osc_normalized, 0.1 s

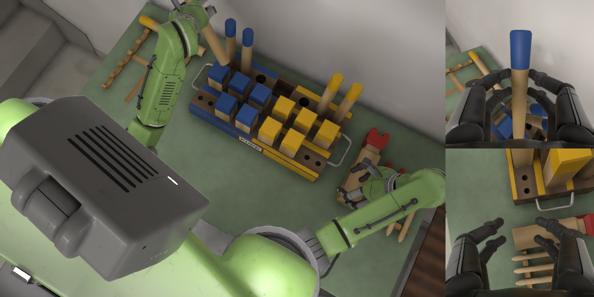R 427 -316 121, 2 44 -90, 99 -16 -6, 52, tips 18 -34 146, 18 34 146, -18 34 146, -18 -34 146. L 594 253 297, 71 32 -62, 65 -65 40, 23, tips 18 20 145, 18 -20 145, -18 -20 145, -18 20 146. Base. Camera 50 -157 1199, 26 17 -95, 50 -87 -2

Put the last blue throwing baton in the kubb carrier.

[0.000, 0.000, 0.000, 0.000, 0.000, 0.000, 0.17, 0.000, 0.000, 0.000, 0.000, 0.000, 0.000, 0.000, 0.000, 0.000, 0.000, 0.000, 0.000, -0.005, -0.127, 0.092, 0.097, -0.067, -0.068, 0.87, 0.000, 0.000, 0.000, 0.000, 0.000, 0.000, 0.000, 0.000, 0.000, 0.000, 0.000, 0.000, 0.000, 0.000, 0.000]
